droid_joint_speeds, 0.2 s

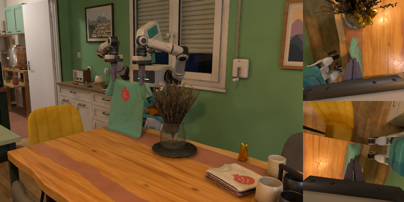R joints 129 12 -98 71 -54 103 -20, 448 -42 1114, 0 0 -100, -99 17 0, 4. L joints 135 30 -114 71 -55 103 -63, 496 223 1113, 0 0 -100, 99 -17 0, 4. Torso joints 277. Base. Camera 1922 1197 1342, -83 -52 -20, -53 85 0

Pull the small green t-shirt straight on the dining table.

[0.20, -0.04, 0.11, 0.15, 0.22, 0.08, 0.35, 0.99, 0.28, 0.20, -0.02, 0.31, 0.09, 0.13, 0.05, 0.99, 0.000, 0.000, 0.000, 0.00]
